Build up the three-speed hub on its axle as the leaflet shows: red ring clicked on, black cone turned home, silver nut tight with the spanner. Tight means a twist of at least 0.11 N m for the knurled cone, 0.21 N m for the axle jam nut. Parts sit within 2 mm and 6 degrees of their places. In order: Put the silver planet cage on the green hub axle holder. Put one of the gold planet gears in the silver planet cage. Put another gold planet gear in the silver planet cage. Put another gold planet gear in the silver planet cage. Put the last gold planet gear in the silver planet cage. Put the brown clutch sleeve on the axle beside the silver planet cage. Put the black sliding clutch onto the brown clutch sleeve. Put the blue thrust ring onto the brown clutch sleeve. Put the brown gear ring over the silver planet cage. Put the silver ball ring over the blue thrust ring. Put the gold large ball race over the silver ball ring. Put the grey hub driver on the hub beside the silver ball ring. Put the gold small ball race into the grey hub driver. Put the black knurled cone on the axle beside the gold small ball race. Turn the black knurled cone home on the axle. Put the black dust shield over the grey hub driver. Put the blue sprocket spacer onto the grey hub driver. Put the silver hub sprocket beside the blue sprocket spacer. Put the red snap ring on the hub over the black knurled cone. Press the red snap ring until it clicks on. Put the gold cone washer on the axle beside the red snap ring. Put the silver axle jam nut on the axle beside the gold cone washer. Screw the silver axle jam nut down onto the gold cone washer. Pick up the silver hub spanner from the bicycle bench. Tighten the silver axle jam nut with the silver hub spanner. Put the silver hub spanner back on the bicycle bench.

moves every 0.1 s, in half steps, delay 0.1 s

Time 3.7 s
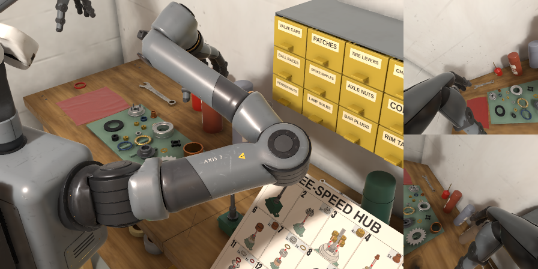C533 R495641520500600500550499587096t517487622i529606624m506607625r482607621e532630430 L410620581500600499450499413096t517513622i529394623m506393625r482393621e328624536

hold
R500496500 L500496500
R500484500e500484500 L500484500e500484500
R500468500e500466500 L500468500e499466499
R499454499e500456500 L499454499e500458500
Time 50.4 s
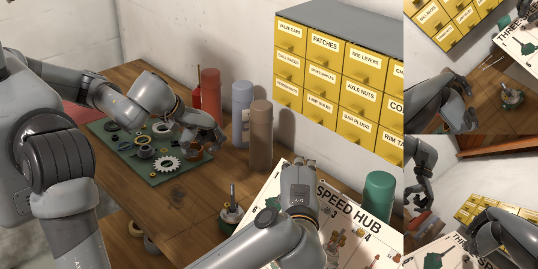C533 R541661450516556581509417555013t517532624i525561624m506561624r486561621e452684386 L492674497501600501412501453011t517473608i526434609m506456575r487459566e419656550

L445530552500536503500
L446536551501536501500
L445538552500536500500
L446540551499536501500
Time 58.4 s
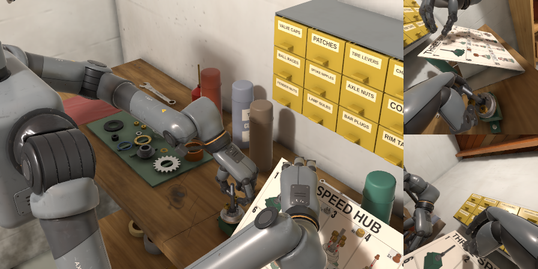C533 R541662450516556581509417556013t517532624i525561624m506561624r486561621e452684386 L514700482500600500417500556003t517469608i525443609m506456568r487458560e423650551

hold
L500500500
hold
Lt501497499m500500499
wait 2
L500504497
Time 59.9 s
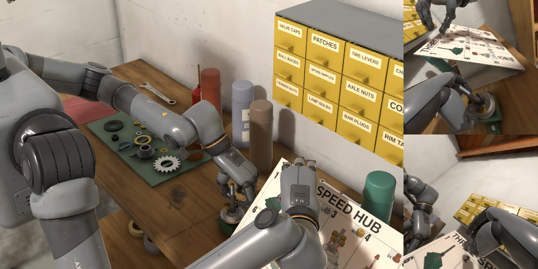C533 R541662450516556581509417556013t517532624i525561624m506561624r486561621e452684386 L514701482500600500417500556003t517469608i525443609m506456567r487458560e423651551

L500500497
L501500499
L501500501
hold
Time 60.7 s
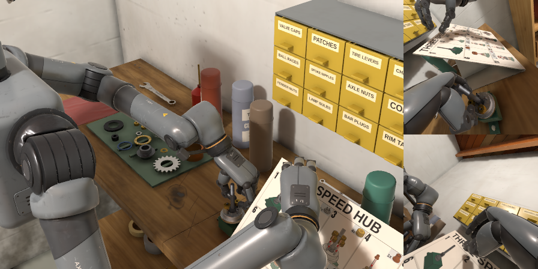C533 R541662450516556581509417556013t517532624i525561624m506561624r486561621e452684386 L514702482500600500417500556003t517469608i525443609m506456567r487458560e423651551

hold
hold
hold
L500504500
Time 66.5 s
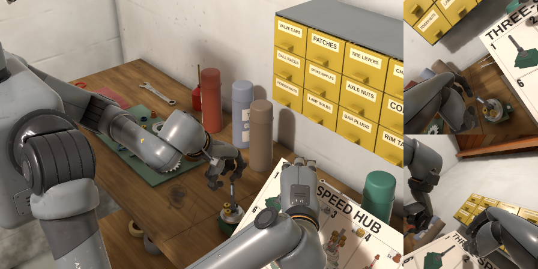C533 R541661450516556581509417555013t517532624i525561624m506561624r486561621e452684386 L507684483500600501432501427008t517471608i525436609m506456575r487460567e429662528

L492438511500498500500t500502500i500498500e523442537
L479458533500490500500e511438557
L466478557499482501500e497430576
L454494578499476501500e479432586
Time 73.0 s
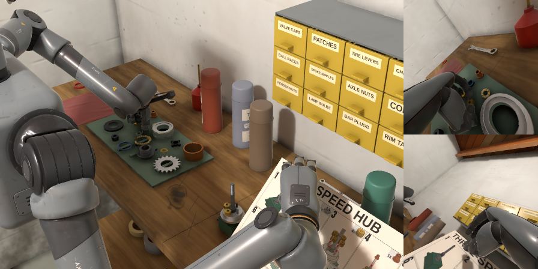C533 R541661450516556581509417556013t517532624i525561624m506561624r486561621e452684386 L444716593500600500542501409003t517469607i525443609m506456567r487459560e376624579

L501460499
L504448496
L507442487499502501500
L515450476500514500500e497472503
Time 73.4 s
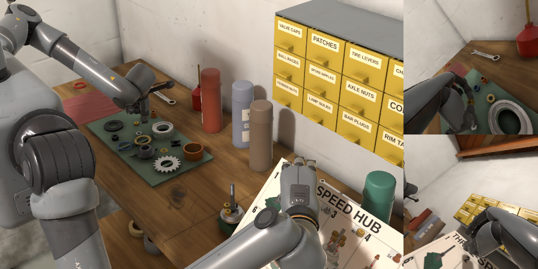C533 R541661450516556581509417556013t517532624i525561624m506561624r486561621e452684386 L445706593500600501541501409003t517469607i525443609m506456567r487459560e374620580

L523462466500528500500
L530474453500536500500
L534482446500538500500
L537486443500538500500
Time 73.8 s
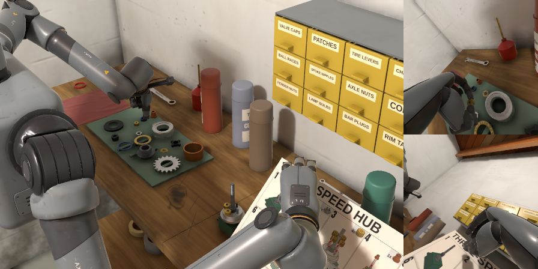C533 R541661450516556581509417555013t517532624i525561624m506561624r486561621e452684386 L450698584500600501521500402003t517469607i525443609m506456567r487459560e373616580

L537486443500538500500
L537486443500538500500
L537486443500538500500e520494500
L537486443500538500500e521492501
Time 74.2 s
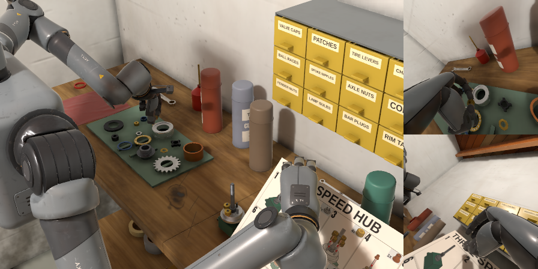C533 R541661450516556581509417556013t517532624i525561624m506561624r486561621e452684386 L458695571500600501492501400003t517469607i525443609m506456567r487459560e376616580

L538486442500538500500e523496503
L535486442499538501500
L537484443500538500500
L535486445500538500500
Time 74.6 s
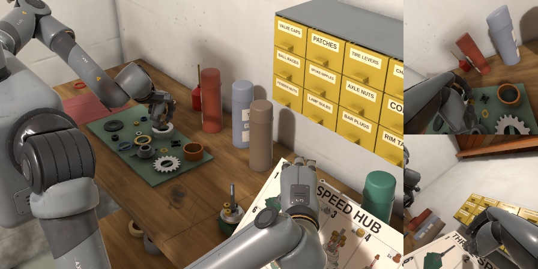C533 R541661450516556581509417556013t517532624i525561624m506561624r486561621e452684386 L466692559500600501463500407003t517469607i525443609m506456567r487459560e381615580

L537486443499538499500
L537486443499538499500e524494499
L537484443500538500500e528492497
L537486443500538500500e528494497
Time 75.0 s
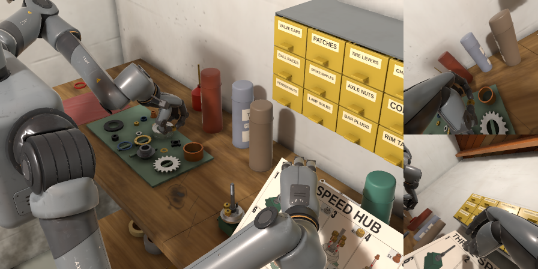C533 R541662450516556581509417556013t517532624i525561624m506561624r486561621e452684386 L474689546500600501438501422003t517469607i525443609m506456567r487459560e387615579

L537486443500538500500e528496497
L537486443500538500500e530494496
L537484443499538499500
L537484443499538499500
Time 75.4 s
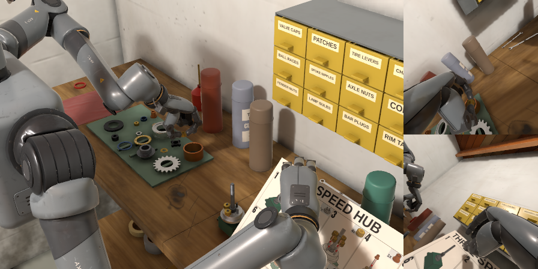C533 R541662450516556581509417556013t517532624i525561624m506561624r486561621e452684386 L482686533500600501418500443003t517469607i525443609m506456567r487459560e394614578

L537484443500538500500
L537486443500538500500
L537484443499538499500e533486490
L537484443499538499500
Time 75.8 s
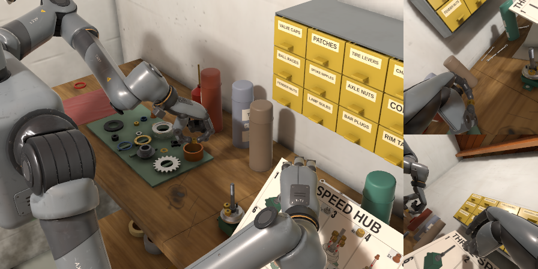C533 R541661450516556581509417556013t517532624i525561624m506561624r486561621e452684386 L490683520500600501405500469003t517469607i525443609m506456567r487459560e401613575

L535486442500538500500
L537486443500538500500
L538484445499538499500
L537486443499538499500t500497500i500503498
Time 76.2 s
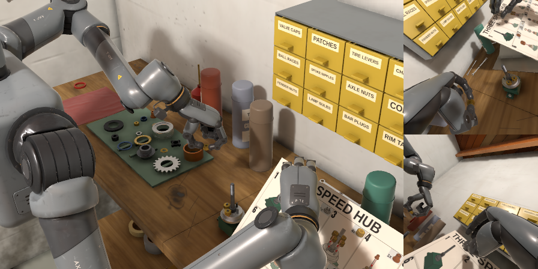C533 R541662450516556581509417556013t517532624i525561624m506561624r486561621e451684386 L497679508500600501400500498003t517469607i525443609m506456567r487459560e409611572

L537488443500538500500e540486477
L537490443500538500500e544480470
L537494443500538500500
L538496442499538499500
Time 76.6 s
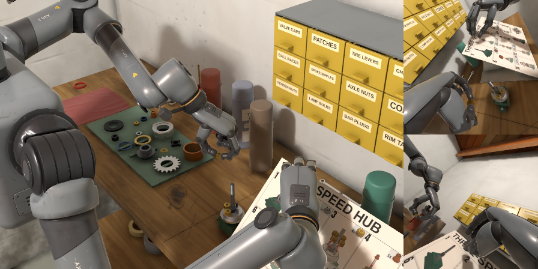C533 R541662450516556581509417556013t517532624i525561624m506561624r486561621e452684386 L505677495500600501404500527003t517469608i525443609m506456567r487459560e419608566

L535498445499536499500
L528508455500530500500
L521520467500522500500
L511534483499512499500
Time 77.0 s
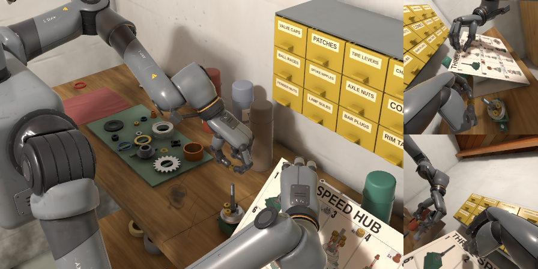C533 R541661450516556581509417556013t517532624i525561624m506561624r486561621e452684386 L512678483500600500414500550003t517468608i525443609m506456567r487459560e428607558

L503546494499504499500e508526494
L499552501e506526497
Re500500500 L499552501e504532496
L500552500
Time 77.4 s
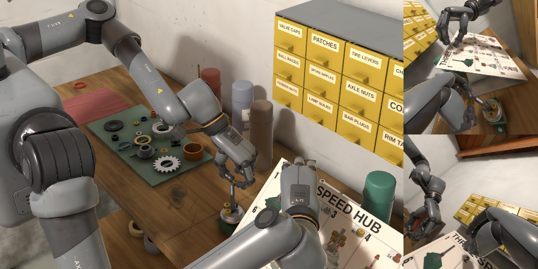C533 R541661450516556581509417556013t517532624i525561624m506561624r486561621e452684386 L513688482500600500416500554003t517468608i525443609m506456567r487459560e431611556

L500550500
L500540500
L499532501
L499516501
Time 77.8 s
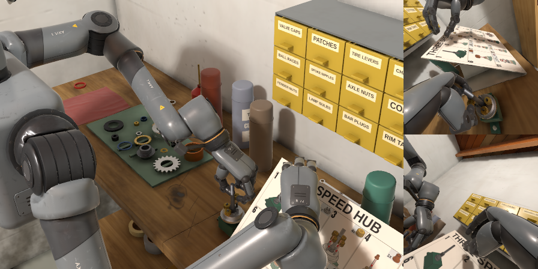C533 R541662450516556581509417556013t517532624i525561624m506561624r486561621e452684386 L513699482500600500416501553003t517468608i525443609m506456567r487459560e431619555

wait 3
L500500500
hold
hold
L501504499
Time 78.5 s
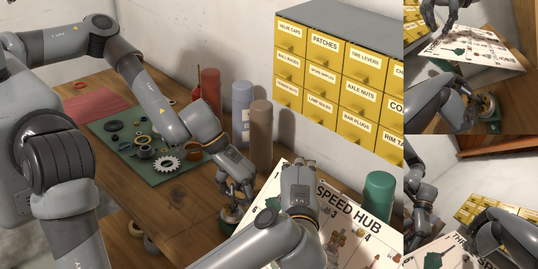C533 R541662450516556581509417556013t517532624i525561624m506561624r486561621e452684386 L513700482501600500415501553003t517468608i525443609m506456567r487459560e431621555

L503508497
L503508497
hold
L499502501
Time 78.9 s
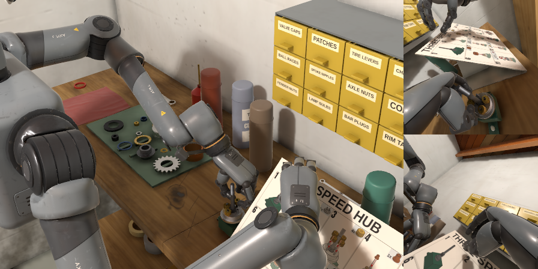C533 R541662450516556581509417556013t517532624i525561624m506561624r486561621e452684386 L514701482501600500415501553003t517468608i525443609m506456567r487459560e432622554

hold
L497500500
hold
L500500497
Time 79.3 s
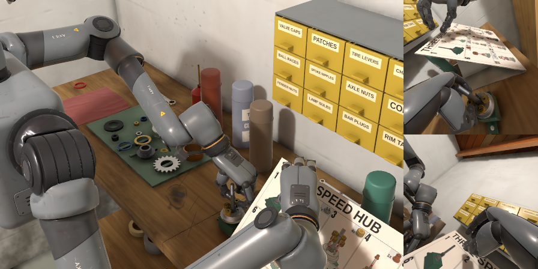C533 R541661450516556581509417556013t517532624i525561624m506561624r486561621e452684386 L513701482501600500416501553003t517468608i525443609m506456567r487459560e432622554

L501500499
L503500500
hold
hold
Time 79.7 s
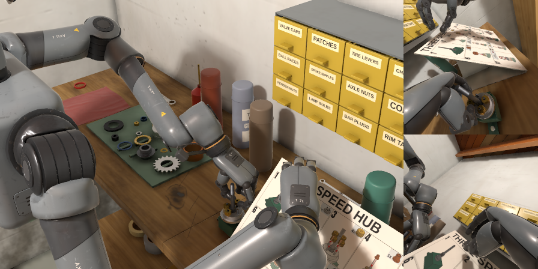C533 R541661450516556581509417556013t517532624i525561624m506561624r486561621e452684386 L514702481501600500415501553003t517468608i525443609m506456567r487459560e432622554

L499502501
hold
L499502501
L500502500
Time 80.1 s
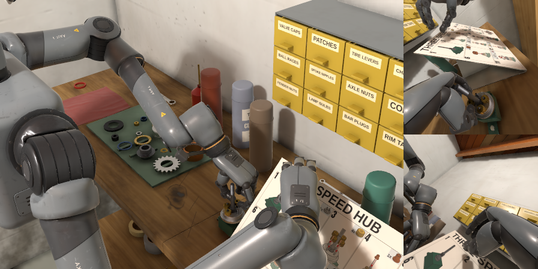C533 R541661450516556581509417556013t517532624i525561624m506561624r486561621e452684386 L514702482501600500415501553003t517468608i525443609m506456567r487459560e432622554

hold
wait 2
L500502500
L500506500
L500508500
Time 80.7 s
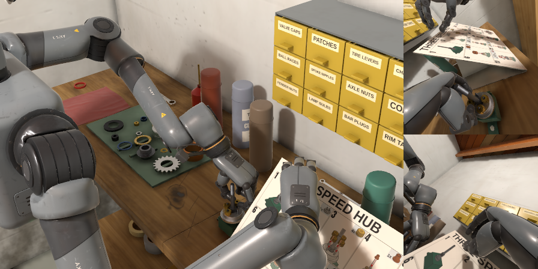C533 R541661450516556581509417556013t517532624i525561624m506561624r486561621e452684386 L514702482501600500415501553003t517468608i525443609m506456567r487459560e432623554

L500508500
hold
hold
hold
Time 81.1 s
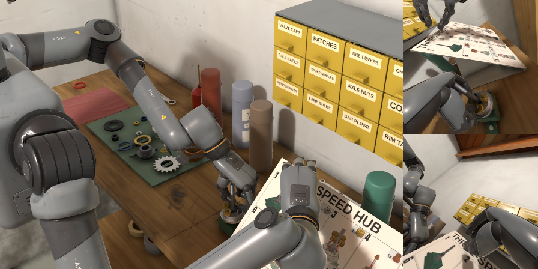C533 R541662450516556581509417556013t517532624i525561624m506561624r486561621e452684386 L514704482501600500415501553003t517468608i525443609m506456567r487459560e432624553

L494500503500484500500
L492500506500468500500
L493500507500464500500
L492500506500464500500e493522501
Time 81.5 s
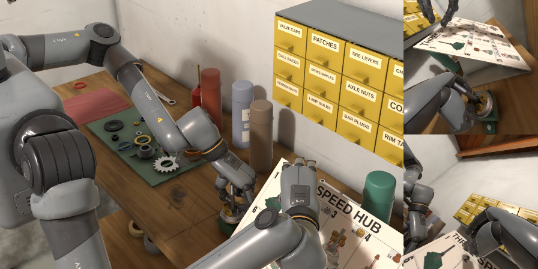C533 R541662450516556581509417555013t517532624i525561624m506561624r486561621e452684386 L513704482501600500410501543003t517468608i525443609m506456567r487459560e430627554

L490500504500462500500
L490502504500462500500
L492502503500464500500
L493500501500464500500
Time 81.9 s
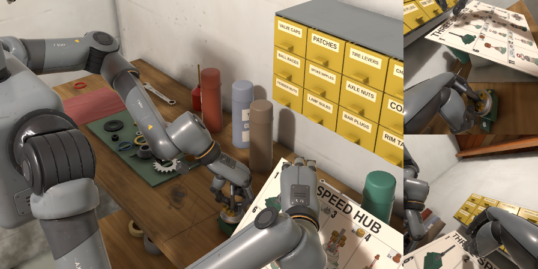C533 R541662450516556581509417555013t517532624i525561624m506561624r486561621e452684386 L511704483500600500401500516003t517468608i525442609m506456567r487459560e429633554

L493500501500464500500
L492500500501464499500
L492500500501464499500e511514480
L492500500500464500500
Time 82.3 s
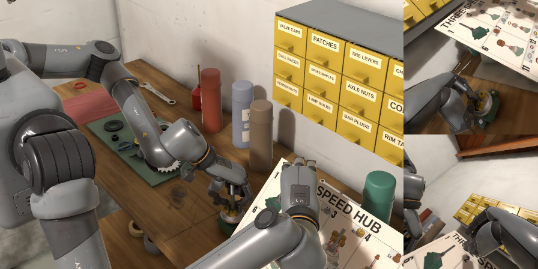C533 R541662450516556581509417556013t517532624i525561624m506561624r486561621e452684386 L510704484501600500401501488002t517468608i525442609m506456567r487459560e429638552

L493500499501464501500
L493500499501462501500
L493500499500462500500e514512475
L493500499500464500500
